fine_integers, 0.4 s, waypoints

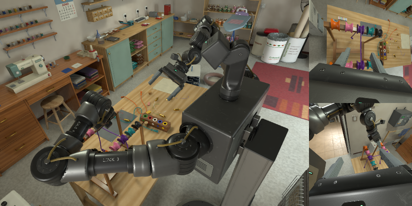R 328 61 652, 20 84 -50, 96 -7 27, 110. L 530 266 474, 55 -22 -81, -5 -97 24, 60. Base. Camera -126 574 1112, 55 -57 -61, -74 -67 -5
32761,6088,65219,-15967,-17391,-11938,11000,53030,26620,47384,27747,319,8388,6003,0,0,0

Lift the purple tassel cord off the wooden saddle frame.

32811,5984,65172,-15960,-17383,-11936,11000,55154,23008,42205,30417,2478,5025,6003,1,0,0
